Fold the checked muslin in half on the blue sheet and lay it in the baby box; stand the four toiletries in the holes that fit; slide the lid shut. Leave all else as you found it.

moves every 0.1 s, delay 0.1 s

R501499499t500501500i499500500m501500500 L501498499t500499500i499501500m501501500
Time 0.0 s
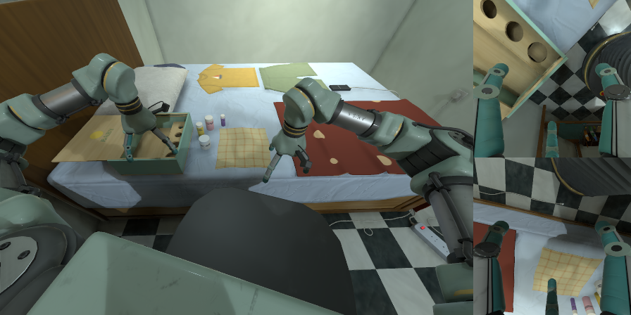C550 R535603329500600500403500526142t500418647i571541647m429541647e597556297 L425596344500600500597500474142t500582647i571459647m429459647e372551299

R502499500500498500500t500509500i492496500m508496500 L506499499500497500500t500491500i492505500m508505500
R505498500500496500500t500512500i490494500m510494500 L515499500500491500500t500488500i490506500m510506500
R510498502500491500500t500511500i491494500m509494500 L530500501500481500500t500489500i490505500m510505500
R516497503500486500500t500508499i491495499m509495499 L546500503500471500500t500492500i491505500m509505500
R520497505500482500500t500506500i491495500m509495500 L559501504500463500500t500494500i490506500m510506500
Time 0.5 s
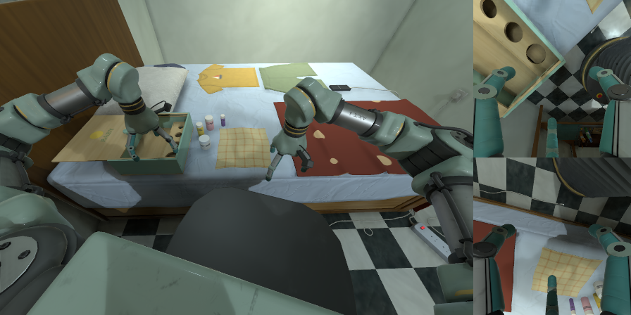C550 R536603329500600500403500523125t500430647i561535647m439535647e598555297 L428597344500600500598500481125t500570647i561465647m439465647e374552302

R523497505500479500500t500505500i491495500m509495500 L567502504500459500500t500495500i490506500m510506500
R524498506500479500500t500506500i490494500m510494500 L570502504500457500500t500495500i491506500m509506500e552513546
R523497506501478500500t500507500i490494500m510494500 L571502504500456500500t500493500i490506500m510506500e556510544
R523497506501478500500t500508500i490494500m510494500 L571501504500455500500t500492500i490506500m510506500e557502541
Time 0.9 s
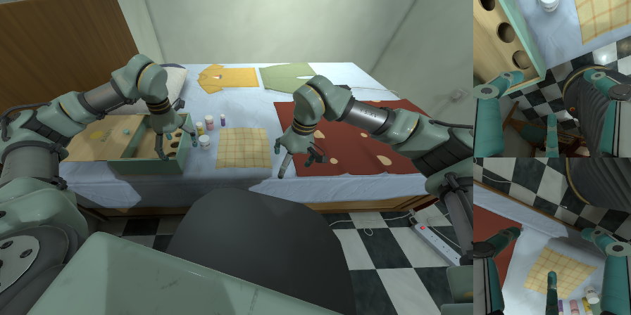C550 R542602331500600500400500502103t500437647i550529647m450529647e602552294 L446597346500600500598500521103t500563647i550471647m450471647e386556314

R523497505500478500500t500508500i490494500m510494500 L571501504501455500500t500492500i490505500m510505500e560499538
R524497505500478500500t500508500i490494500m510494500 L571501504501455500500t500492500i490505500m510505500e560498534
R524497505500479500500t500508500i496498500m504498500 L571502504501455500500t500491500i496502500m505502500e563497531
R524497506500479500500t500508500i496498500m504498500 L571502505500455500500t500491500i496503500m504502500e564498527
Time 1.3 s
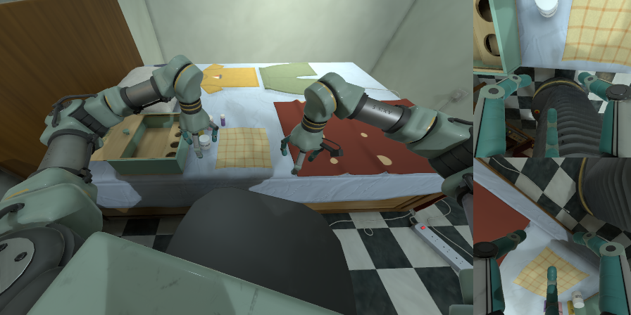C550 R549602333500600500402500479078t500447647i538522647m462522647e606549292 L468598348500600500577500563079t500554647i538478647m462478647e404557326

R523497506500478500500t500507500i499500500m501500500 L571502505500455500500t500489500e565499523
R523497506500478500500t500509499i486492497m514492497 L571502505500455500500t500496499i491505498m509505498e566500519
R523497505500478500500t500503500i499499500m501499500 L571502504501456500500t500485497i479512493m521513493e567500515
R523497505500479500500t500504499i496497499m504497499 L570502504501456500500t500495499i495502499m505503499e569496512
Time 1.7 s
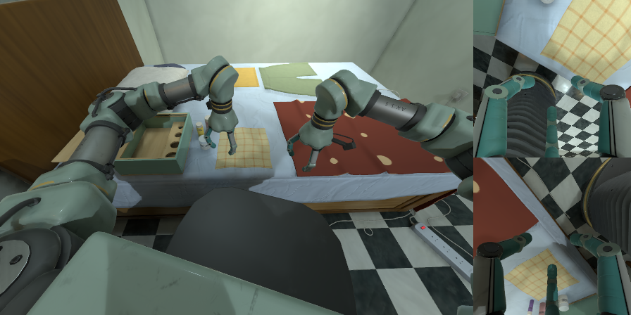C550 R556601335500600500410500457064t500457647i533519647m467520647e609547289 L490599350500600499540501592064t500542647i534481647m466480647e423556334

R523497505500479500500t500502500i505503501m495503501 L570501504501456500500t500499501i507496502m493496502e569496508
R520497505501481500500 L561501503501461500500e561496504
R516497504501485500500 L548500502501469499500t500503501e547498501
R510498502500490500500 L531499502501479499500e532496500
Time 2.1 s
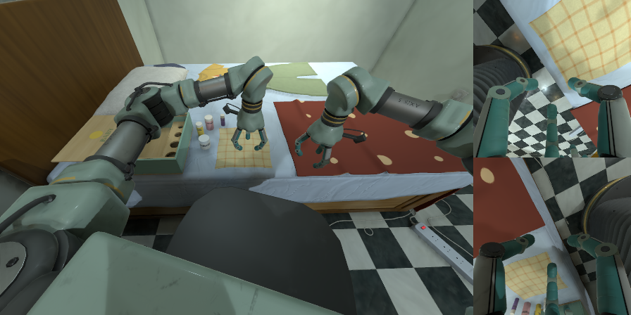C550 R563600337500600500421500438060t500460646i533519646m467519646e612544286 L511600351499600500495500600058t500538647i531482646m469482646e444554338

L517499501
L507500500
R500498500
hold
